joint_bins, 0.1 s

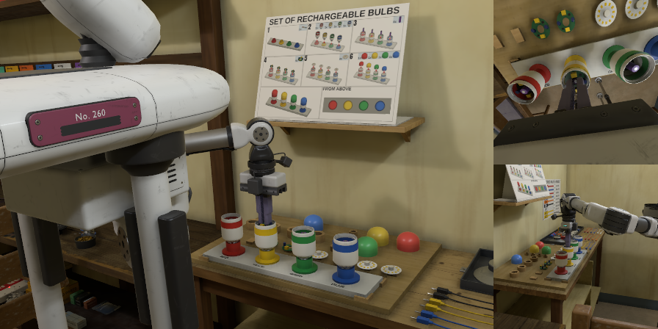R joints -67 100 79 116 76 95 -51, 661 52 945, -1 -1 -100, 0 -100 1, 7. Torso joints 579. Base. Camera -325 -634 1378, 78 58 -23, 58 -81 -6

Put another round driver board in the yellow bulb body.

128 128 128 128 128 128 128 21 128 128 128 128
